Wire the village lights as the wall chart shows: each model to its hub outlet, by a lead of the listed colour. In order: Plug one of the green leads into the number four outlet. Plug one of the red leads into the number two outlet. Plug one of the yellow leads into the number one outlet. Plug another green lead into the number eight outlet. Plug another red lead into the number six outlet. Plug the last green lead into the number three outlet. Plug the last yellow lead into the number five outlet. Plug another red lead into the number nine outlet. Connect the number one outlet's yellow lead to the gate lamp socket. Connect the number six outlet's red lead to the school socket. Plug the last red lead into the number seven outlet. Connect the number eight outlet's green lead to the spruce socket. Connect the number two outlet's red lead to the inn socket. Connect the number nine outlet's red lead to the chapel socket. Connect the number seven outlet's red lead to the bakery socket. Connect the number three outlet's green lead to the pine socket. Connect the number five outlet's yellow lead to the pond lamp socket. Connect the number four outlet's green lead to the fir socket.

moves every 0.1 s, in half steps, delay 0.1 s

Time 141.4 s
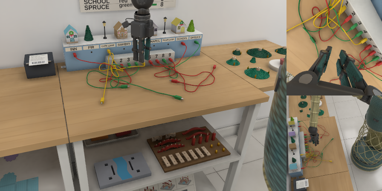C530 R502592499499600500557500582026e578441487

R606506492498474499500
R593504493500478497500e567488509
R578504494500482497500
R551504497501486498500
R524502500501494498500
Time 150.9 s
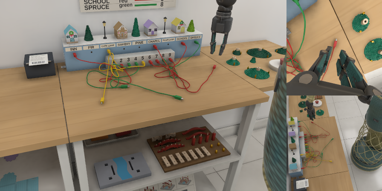C530 R587594534500600500591500459026e623431486

R500516500
R499536502500498500500
R496556502500496500500
R498564503
R500560500500498500500
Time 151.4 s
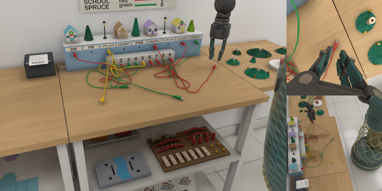C530 R587603534500600500592500461026e620436490

R498552499
R500540497
R501528498e494524515
R500514500e500512507
Re500504503
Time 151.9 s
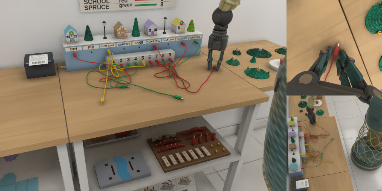C530 R587614534500600499592500461026e616445497

hold
hold
R500500500500498500474
hold
hold
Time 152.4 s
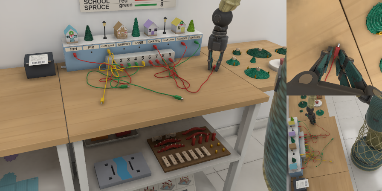C530 R587615535500600500593500462013e616446497

R500498497
R500494497
R500470497500498500500
R498444499500496500500
R492416497500488500500e531446463
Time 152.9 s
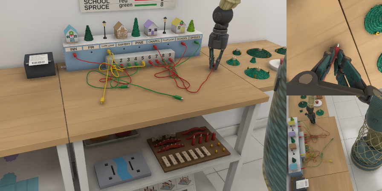C530 R587611535500600500593500463011e617444496

R482404494500482500500e534440456
R454414489501480498500e512450462
R423436487500480497500e485468477
R404466486498478499500e457488491
R397490486499478502500e447502502
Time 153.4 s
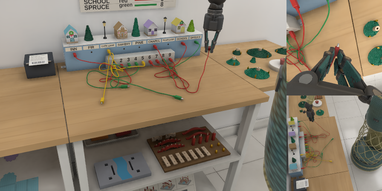C530 R575590532500600500598500479011e620431487

R393498485500480500500e442510505
R391496484500480500500e441514507
R391498481500478503500e441514507
R388498482500478503500e439516506
R388500482499480502500e438520505
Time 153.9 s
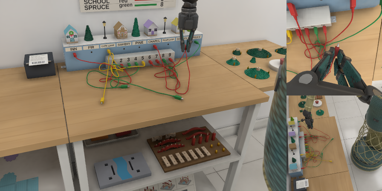C530 R545590528501600500600499499011e603433487

R390500483499480502500e439522503
R392498482500478503500e442522503
R392498482502478501500e443522501
R392498482502480501500
R391500484500480503500
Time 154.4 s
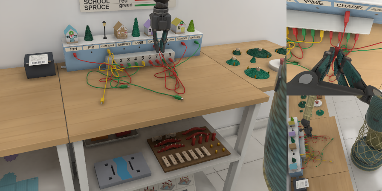C530 R516590523501600500598499519011e585438488

R392502487499480502500
R394504493499480502500
R409512507502484501500e448544507
R429518521502488501500e460548511
R453520528
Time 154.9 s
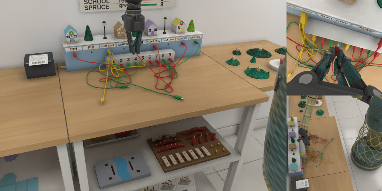C530 R488592521501600500594499535011e568448488

R475518529
R490510517
hold
hold
hold
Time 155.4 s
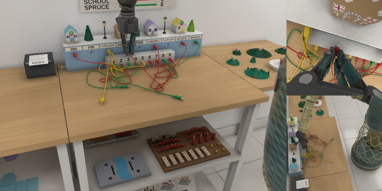C530 R483595526500600500593500537011e564455490

hold
R503500500
hold
R503498500
hold
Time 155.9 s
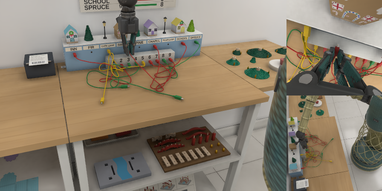C530 R484595526500600500593500537011e564455490

hold
hold
R493502503497500500500
R487506508494500498500
R486504512
R487500515
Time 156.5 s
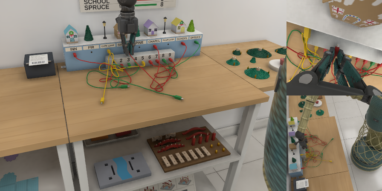C530 R483596527501600498593500537011e563457491

R493498517
R494498515
R490498517
R489500522
R492504521
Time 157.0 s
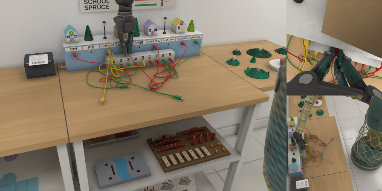C530 R480595531502600497593500537011e562460492

R497504515
R500504503
R502502497
hold
hold
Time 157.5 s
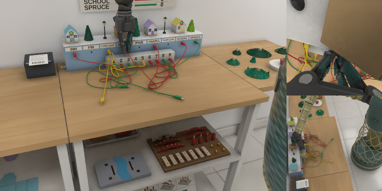C530 R480596533501600498593500537011e562461492

R502502497498500499515
R501502496
hold
hold
R501496496
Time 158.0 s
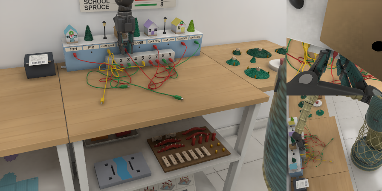C530 R480596532501600497593500537026e562461492

R508482481
R517468466500502500500
R525464454500514500500e523450485
R530472450500530500500e517448480
R535482444500550500500e504440466
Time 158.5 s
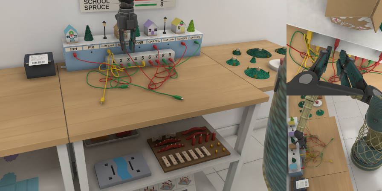C530 R483591526501600497595500533026e565454490

R545492436501566498500e492434453
R555498429501576498500e486434444
R559500424501582498500e478436438
R559504424501584498500e470442432
R558506426501584498500e465448428
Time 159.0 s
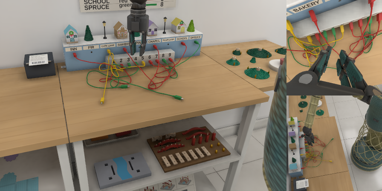C530 R496589509499600498596501472026e563436476

R558506426501584498500e464456430
R559506424500584497500e463460432
R559506424500582497500e464466433
R557506423501582498500
R557506423500582497500
